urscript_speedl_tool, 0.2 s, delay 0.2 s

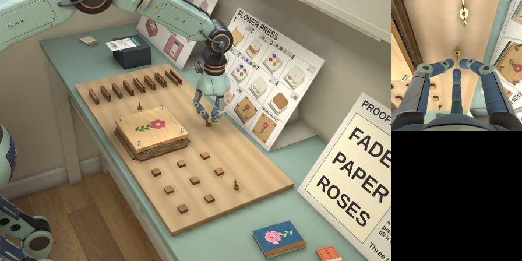R 69 767 1125, 0 100 1, 100 0 0, 14, tips 0 -15 147, 12 8 146, -13 7 146. Base. Camera 1632, 2 59 81, 100 -3 0

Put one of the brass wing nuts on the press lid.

speedl(in_tool([-0.001, 0.001, 0.052, 0.00, 0.00, 0.02]), a=5)
rq_move(230)
set_thumb([0.000, 0.000, 0.000])
set_index([0.000, 0.000, 0.000])
set_middle([0.000, 0.000, 0.000])
set_base([0.000, 0.000, 0.00])
